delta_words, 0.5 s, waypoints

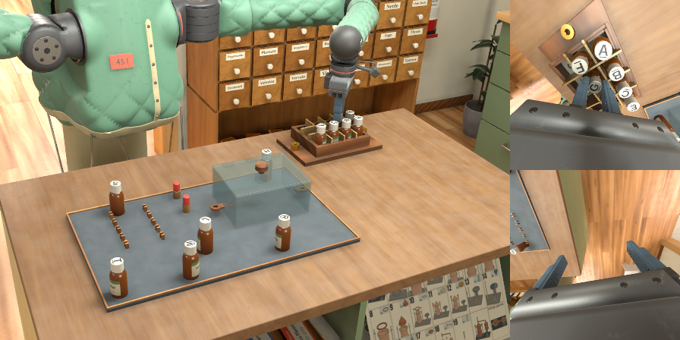R -577 577 1054, 0 100 0, -83 0 -56, 110. L 257 768 1660, 0 100 0, -30 0 -95, 23. Base. Camera 861, 2 50 87, 100 -4 0

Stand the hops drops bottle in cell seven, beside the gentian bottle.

R right 0 L down 2 open 15 B500500500
